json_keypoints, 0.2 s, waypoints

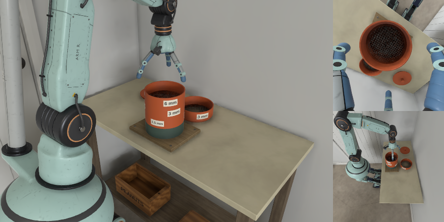R 384 30 241, 0 -1 -100, 0 100 -1, 142, tips 0 -94 140, 81 47 140, -81 47 140. Base. Camera -350 -652 655, 64 58 -50, 67 -74 0
{"arm": {"points": [384.2, 31.2, 360.8, 384.2, -51.3, 241.7, 384.1, 110.8, 239.8], "thumb": [0.0, -93.5, 139.5], "index": [81.4, 46.7, 139.6], "middle": [-81.1, 46.9, 139.6]}, "base": [0.0, 0.0, 0.000]}

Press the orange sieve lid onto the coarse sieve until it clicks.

{"arm": {"points": [414.0, 68.4, 362.8, 413.7, -13.8, 243.6, 413.5, 148.3, 242.0], "thumb": [0.0, -81.5, 146.5], "index": [70.4, 40.7, 146.6], "middle": [-70.1, 40.9, 146.6]}}
